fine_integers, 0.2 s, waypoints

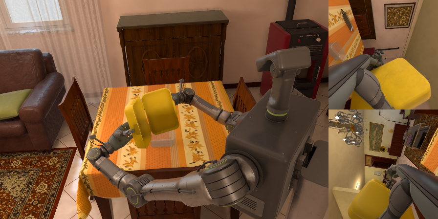R 691 -172 447, -37 83 41, 85 48 -21, 114, tips 18 -31 137, 25 142 136, 5 142 138, -15 143 133, -34 139 109. L 680 22 418, -68 -54 50, -52 83 19, 114, tips 21 25 141, 25 -127 147, 5 -126 149, -15 -126 145, -33 -125 121. Camera -134 777 1214, 54 -64 -55, -79 -61 -5
69137,-17241,44703,-7583,-9118,-8102,11420,1776,-3083,13651,2502,14198,13634,473,14215,13751,-1513,14290,13312,-3353,13947,10946,68015,2212,41804,4538,-9550,4089,11420,2142,2525,14128,2510,-12660,14691,511,-12646,14863,-1483,-12564,14494,-3343,-12541,12089

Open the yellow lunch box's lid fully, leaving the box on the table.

69134,-17239,44609,-7609,-9066,-8140,11420,1766,-3077,13624,2497,14277,13595,479,14245,13726,-1503,14284,13329,-3322,13927,10962,68078,2266,41774,4509,-9520,4110,11420,1006,417,14528,2499,-10493,15180,615,-11268,14953,-1392,-11614,14697,-3225,-11895,12450
